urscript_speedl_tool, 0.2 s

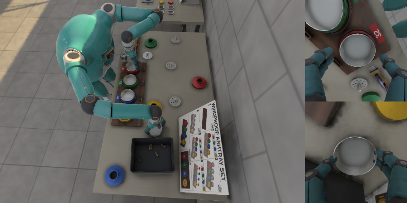R 4 958 330, 1 100 0, 80 -1 60, 83, tips 0 -53 146, 12 48 147, -12 47 146. L -160 910 800, 1 100 -1, -73 1 68, 106, tips 0 63 145, 12 -60 147, -12 -60 147. Base. Camera 992, -1 88 47, 100 1 0

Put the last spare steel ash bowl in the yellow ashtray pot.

speedl(in_tool([0.000, 0.000, 0.000, 0.00, 0.00, 0.00]), a=5) # right
rq_move(117) # right
set_thumb([0.000, 0.000, 0.000]) # right
set_index([0.000, 0.000, 0.000]) # right
set_middle([0.000, 0.000, 0.000]) # right
speedl(in_tool([0.000, -0.001, -0.073, 0.00, 0.00, 0.00]), a=5) # left
rq_move(39) # left
set_thumb([0.000, 0.000, 0.000]) # left
set_index([0.000, 0.000, 0.000]) # left
set_middle([0.000, 0.000, 0.000]) # left
set_base([0.000, 0.000, 0.00])
